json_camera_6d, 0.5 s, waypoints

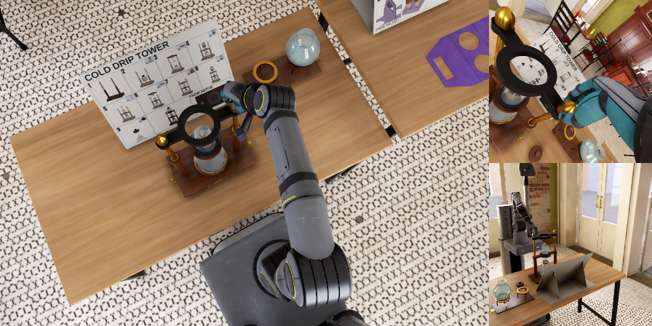R -23 -136 893, 0 25 97, -65 -73 19, 18, tips 12 25 104, 18 56 105, 3 55 105. Base. Camera 1210, 0 -24 -97
{"arm": {"position": [-0.023, -0.136, 0.893], "rotation": [-0.758, 0.631, -0.162, -0.652, -0.735, 0.188], "gripper": 0.018, "thumb": [0.012, 0.025, 0.104], "index": [0.018, 0.056, 0.105], "middle": [0.003, 0.055, 0.105]}, "base": [0.000, 0.000, 0.000]}

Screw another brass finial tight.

{"arm": {"position": [-0.026, -0.138, 0.892], "rotation": [-0.949, -0.308, 0.071, 0.316, -0.920, 0.234], "gripper": 0.003, "thumb": [0.016, 0.050, 0.094], "index": [0.017, 0.040, 0.100], "middle": [0.004, 0.047, 0.102]}, "base": [0.000, 0.000, 0.000]}
